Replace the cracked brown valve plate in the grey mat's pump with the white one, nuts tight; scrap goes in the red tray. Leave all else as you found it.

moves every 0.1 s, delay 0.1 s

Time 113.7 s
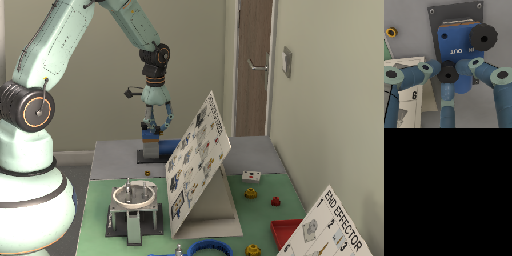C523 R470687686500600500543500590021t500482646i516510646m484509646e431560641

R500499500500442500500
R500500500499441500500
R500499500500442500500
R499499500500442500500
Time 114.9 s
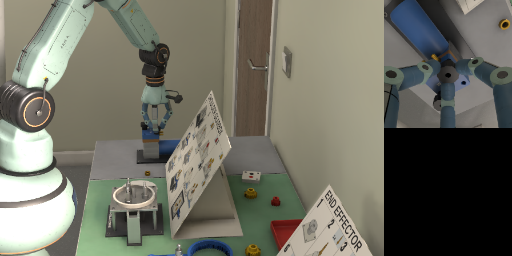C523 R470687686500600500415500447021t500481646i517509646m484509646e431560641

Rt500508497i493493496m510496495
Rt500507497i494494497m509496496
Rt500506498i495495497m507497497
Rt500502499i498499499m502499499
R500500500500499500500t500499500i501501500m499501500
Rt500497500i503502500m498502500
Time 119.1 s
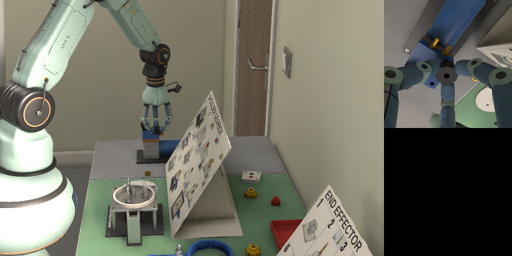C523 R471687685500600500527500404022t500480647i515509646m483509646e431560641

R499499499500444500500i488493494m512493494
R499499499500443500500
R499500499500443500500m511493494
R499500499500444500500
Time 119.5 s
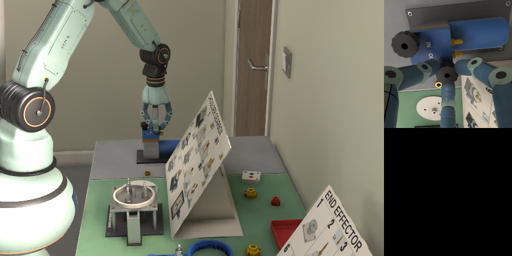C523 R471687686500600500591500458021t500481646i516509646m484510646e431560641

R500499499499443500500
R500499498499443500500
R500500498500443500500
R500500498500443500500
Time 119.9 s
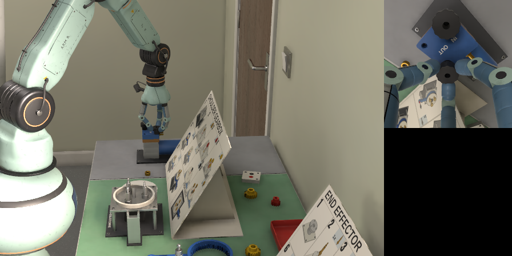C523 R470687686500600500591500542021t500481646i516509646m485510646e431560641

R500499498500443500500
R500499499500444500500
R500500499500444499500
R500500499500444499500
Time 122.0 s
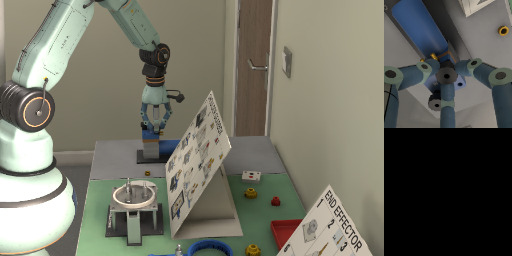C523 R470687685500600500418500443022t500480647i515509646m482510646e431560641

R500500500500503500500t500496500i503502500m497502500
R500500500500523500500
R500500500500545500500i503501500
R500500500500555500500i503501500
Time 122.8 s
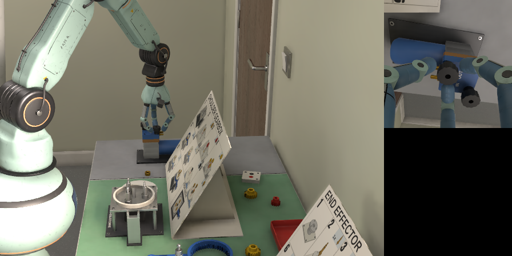C523 R470687685500600500407500538032t500476647i521512646m479512647e431560641

R500500500500556500500
R500500500500557501500
R500500500500558501500
R500500500500557500500
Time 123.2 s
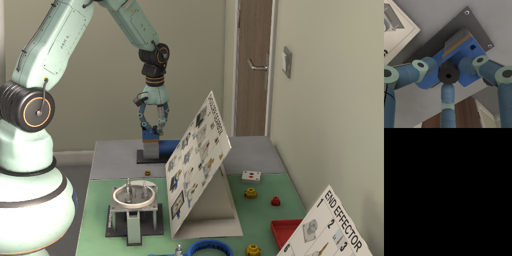C523 R470687685500600500469500595033t500476647i521512646m479512647e431560640

R500500500500556500500
R500500500501557500500
R500500500501557500500
R500500500500557501500
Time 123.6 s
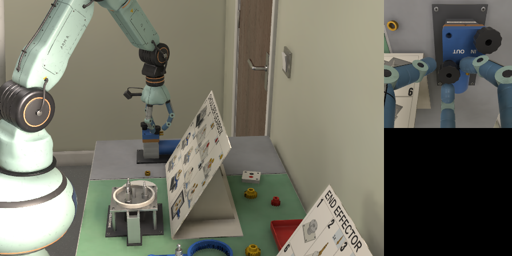C523 R470687685501600500553500585033t500476647i521512646m479512647e431560640

R500500500500557501500
R500500500500557500500
R500500500500557500500
R500500500501557500500
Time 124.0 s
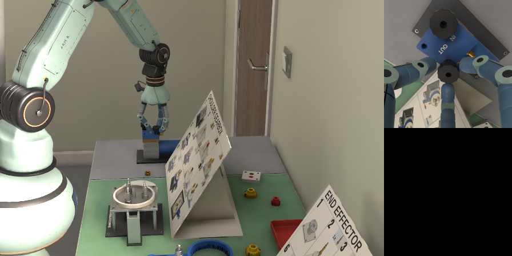C523 R470687685500600500599500515033t500476647i521512646m479512647e431560641

R500500500501557500500
R500500500500557500500
R500500500500557500500
R500500500500557500500
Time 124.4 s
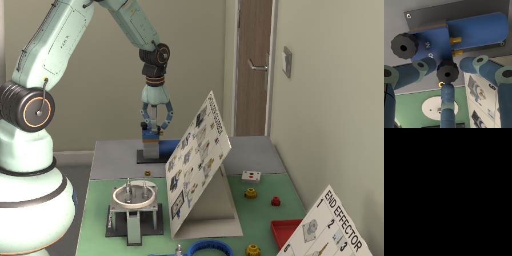C523 R470687685500600500575500434033t500476647i521512646m479512647e431560641

R500500500500557500500t500505500i495497500m504498500
R500500500500557500500i492495500
R500500500501553500500t500505500i496497500m505498500
R500500500500532500500t500500499i495497500m505497500
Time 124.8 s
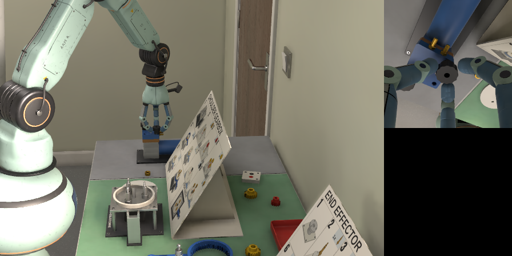C523 R470687685500600500497500400026t500479647i518510647m481511647e431560641

Rt500502499i498500499m501499499
Rt500506498i493498497m505497497
R500500500500495500500t500510497i489495495m509494495
R500500499500475500500t500512496i486493493m512492494
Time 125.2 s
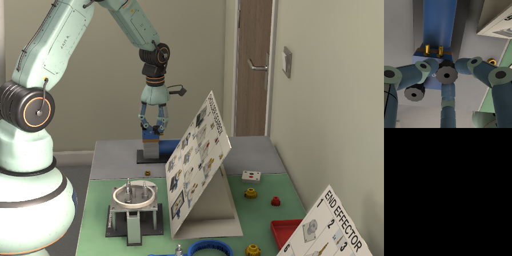C523 R470687685500600500470500405023t500479647i517508647m483510647e431560641

R500500499500454500500
R500500500500445500500m512494494
R499500500500444500500
R499500499500443500500t500510495
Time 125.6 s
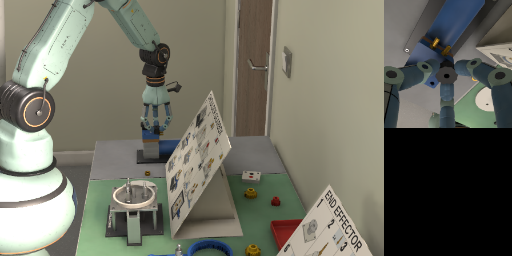C523 R471687685500600500526500404021t500480647i515509646m483508646e431560641

R499500499500442500500
R499500499500443500500
R499499498499444500500
R499499498499444500500i488491493m512495494
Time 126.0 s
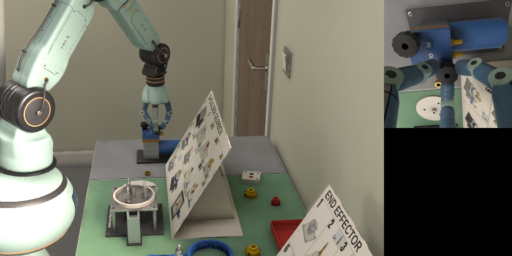C523 R471687686500600500591500458021t500481646i515509647m483509646e431560641

R500500498500442500500
R500500498500443500500
R500499498500443500500
R500499499499443500500
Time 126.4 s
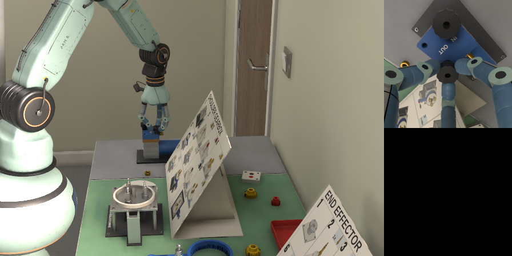C523 R470687686500600500591500542021t500481646i516509647m485510646e431560640

R500499499499443499500
R500499498500443499500
R500499498500443500500
R500499499499443500500
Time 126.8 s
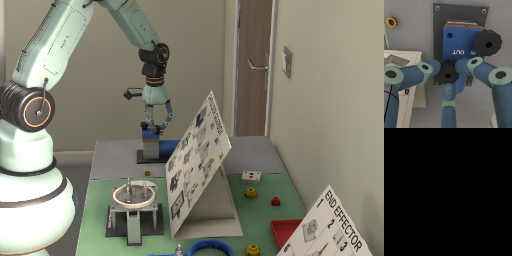C523 R470687686501600500527499596021t500481646i516509647m484510646e431560640

R501499499499443500500
R501499499500444500500
R501499499500444499500
R500499499500444499500
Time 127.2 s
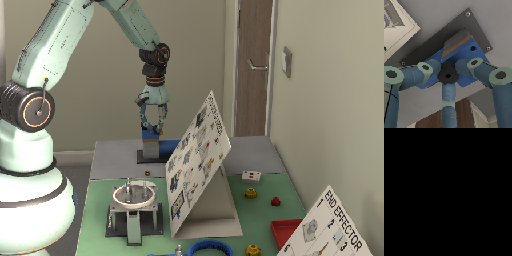C523 R470687685500600500444500583021t500482646i516509647m484510646e431560640

R500499499500444500500
R501499499500443500500
R501499500500443499500
R500499500500444499500
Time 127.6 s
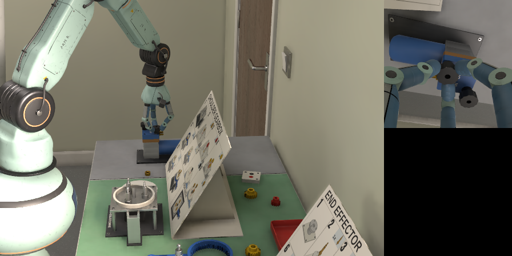C523 R470686685499600500401499512021t500482646i515509646m483510646e431560640

R500499500500447499500
R500498500500468500500
R500497500500489500500
hold
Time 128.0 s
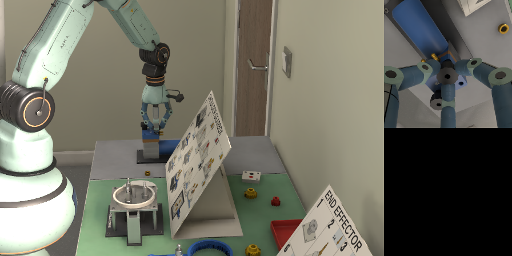C523 R470686685500600500417500445021t500481646i515509646m483510646e431560640

hold
hold
R499486499501501499500
R497475496503503497500
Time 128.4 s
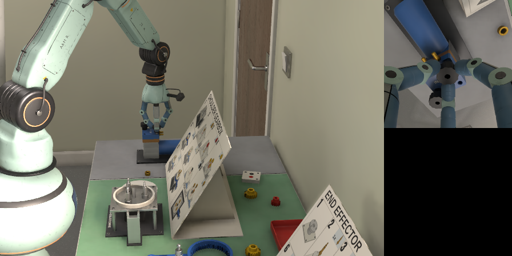C523 R470685685500600500418500443021t500481646i515509646m483510646e431559640

R486484484507506493500
R476502473510508491500
R472522469508510494500
R472539469503511500500
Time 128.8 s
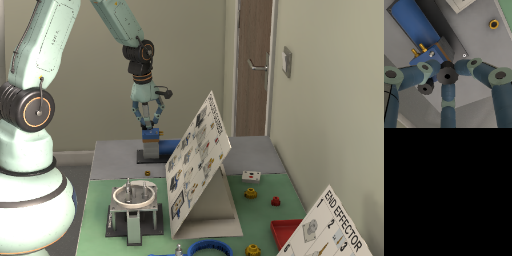C523 R464681677511599511413515453021t500481646i515509646m483510646e422551630

R478548476496511506500
R485550483491510510500
R492544491491507509500
R496536496495504505500
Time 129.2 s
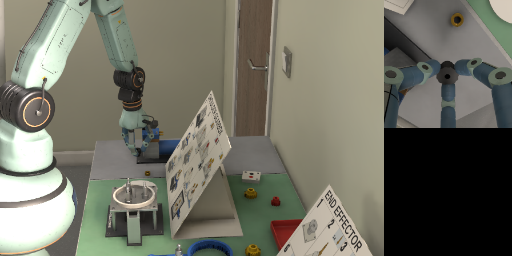C523 R455702667503600503406504466021t500481646i515509646m483510646e429557637

R499524499498502502500
R500513500t500507498i491493495m509495496
R500506500t500502500i497497499m503498499
Rt500499500i501501500m499501500
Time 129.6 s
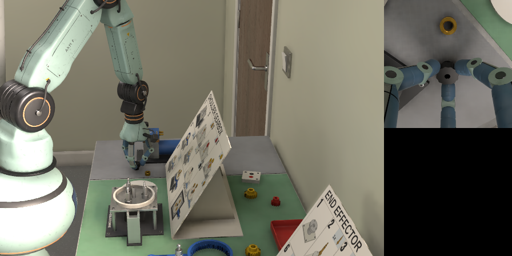C523 R454711667500600500405500469022t500481647i515509646m483510646e436566645

Rt500497499i503502500m497502500
Rt500495499i504503500m496503500
Rt500493500i508505500m494504500
Rt500495500i506503500m496502500
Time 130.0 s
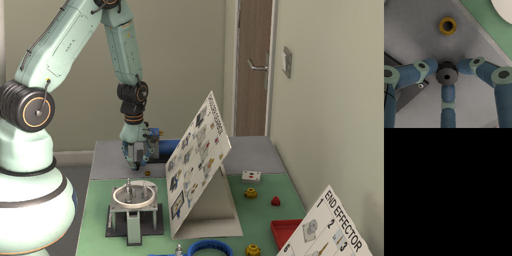C523 R454712667500600500405500469030t500476646i519511647m480512646e437566645

hold
hold
hold
R500489500500501500500t500499501i501501500m499500501
R500478500501504500500
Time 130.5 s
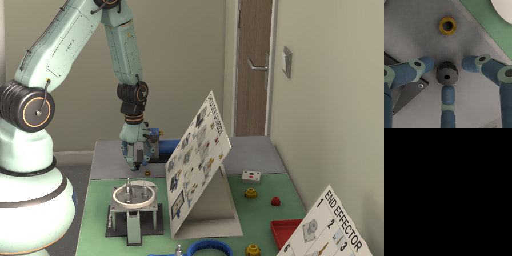C523 R454711667500600500405500469038t500473646i524513647m477514646e437566645

R500471500503518498500
R500468501505533496500
R500466503509542496500
R500466506512546496500
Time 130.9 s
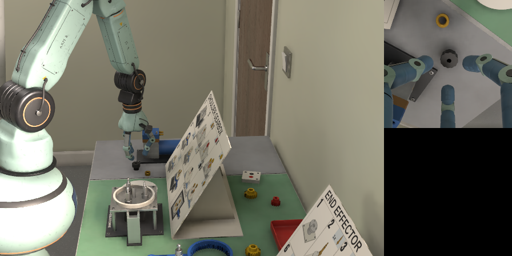C523 R454700667504600504400504495040t500472647i524514647m476514647e429557637

R501468511511548499500
R503470515510550503500
R504473519509550506500
R505476522508549508500
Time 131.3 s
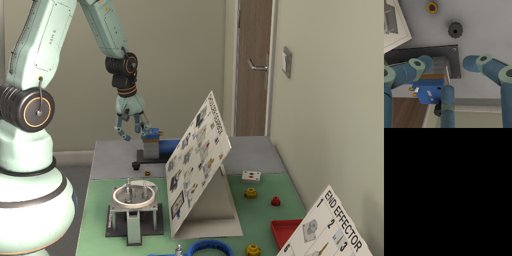C523 R455685672513598514423501563040t500472647i525514647m476514647e419549628

R505479525506549509500
R506482528504550509500
R507487531501549510500
R507494532497548512500
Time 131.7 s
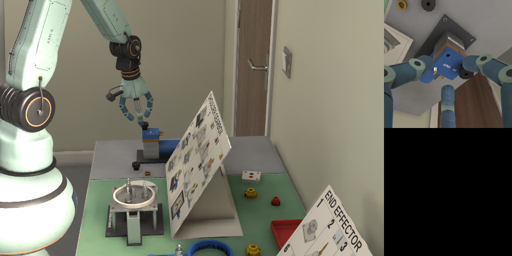C523 R457675683512598513488488599040t500472647i525514647m476514647e416548628

R506508526495546511500
R504522518494541509500
R502527510496528505500
R501524503499513501500
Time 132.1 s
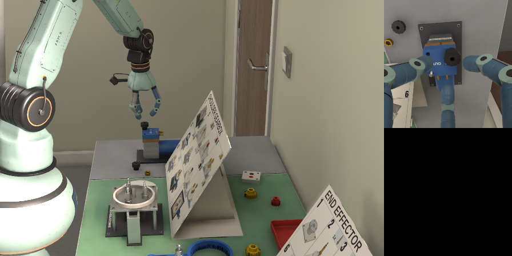C523 R459679694501600501555498583040t500472647i525514647m476514647e423556640

R500518500
R500512499501501500500t500507500i495497500m506497500
R500506500t500513500i490494500m511494500
Rt500512500i490494500
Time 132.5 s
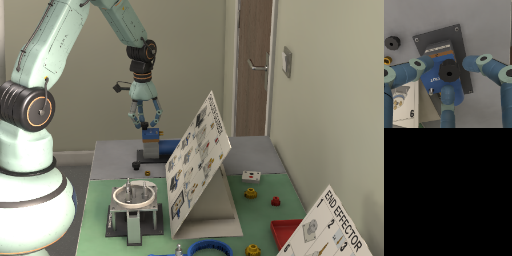C523 R460687694500600500565500576038t500473647i524514647m477513647e427560645

Rt500506499i495497499m506497499
Rm503498498
Rt500506496i492496495m508495495
Rt500510495i488493494m512493493
Rt500508496i491494495m510495495
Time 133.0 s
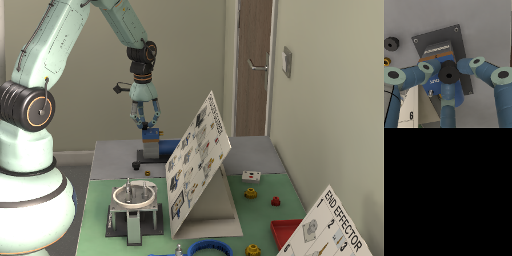C523 R460687694500600500565500576022t500482647i517510647m484509647e427560645

Ri491495496
Rt500507497m509495496
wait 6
R500499500500476500500
R500498500500452500500
R501498500500445500500t500508497i491493496m510495495
R501499501499444500500t500509496i490492495m512494494
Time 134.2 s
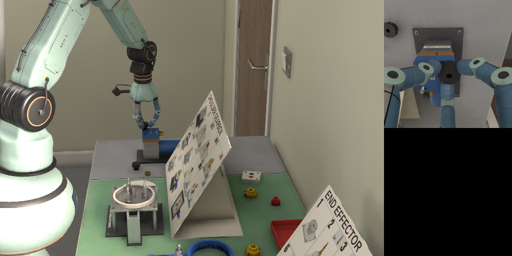C523 R460687694500600500534500594022t500482646i517511646m484509647e427560645

R500499501500444499500t500510496i489491494m513494493
R500499501500443500500i488491493m513493493
R500499500500443500500
R500499500500443500500i488492494
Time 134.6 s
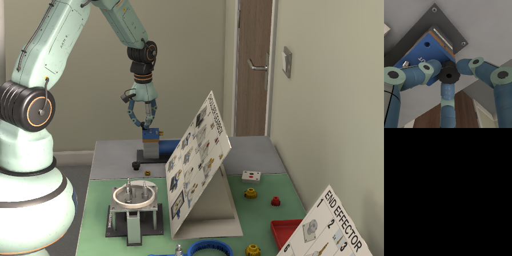C523 R460687695500600500451500587021t500482647i517510646m484509647e427561645

R499498500500443499500
R499498501500444499500
R499499500500444500500
R499499500500443500500
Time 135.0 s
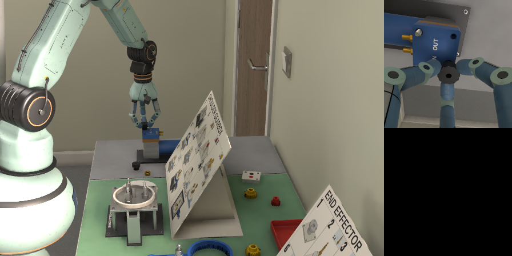C523 R460687695500600500402500520021t500482647i517510646m484508647e427560645

R499499500500444500500
R499498500500447500500t500508497i492493496m510496496
R499499500500467500500t500503499i497498499m503499499
R500499500500488500500t500499500i501501500m499500500
